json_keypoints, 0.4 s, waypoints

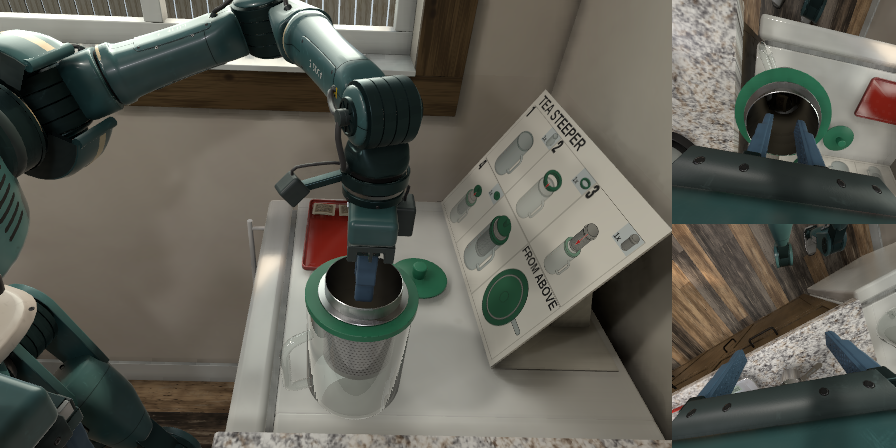R 370 -191 250, 0 0 -100, 0 100 0, 110. L 498 171 199, 0 -1 -100, -25 97 -1, 31. Base. Camera 570 -236 592, -21 77 -61, 96 29 4
{"right": {"points": [370.5, -190.7, 369.6, 370.4, -255.6, 249.6, 370.5, -125.6, 249.7]}, "left": {"points": [497.9, 173.1, 318.7, 491.6, 196.0, 198.3, 504.3, 146.9, 199.0]}, "base": [0.0, 0.0, 0.000]}

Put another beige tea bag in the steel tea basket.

{"right": {"points": [370.4, -190.4, 369.8, 370.4, -255.4, 249.8, 370.4, -125.4, 249.8]}, "left": {"points": [473.1, 238.3, 359.7, 470.3, 262.5, 239.4, 483.4, 212.6, 240.1]}, "base": [-0.2, -0.1, 0.000]}
